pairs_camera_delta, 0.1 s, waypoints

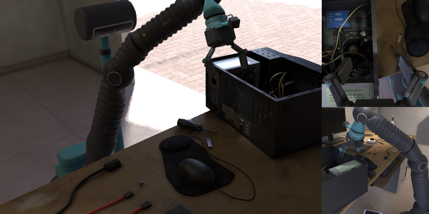R 195 -99 1003, 24 97 0, -92 23 -31, 96. Camera 546, -6 -89 -45

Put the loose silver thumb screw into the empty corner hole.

position x=-11 y=-17 z=-9 rotation rx=+0.1 ry=-0.3 rz=+0.6
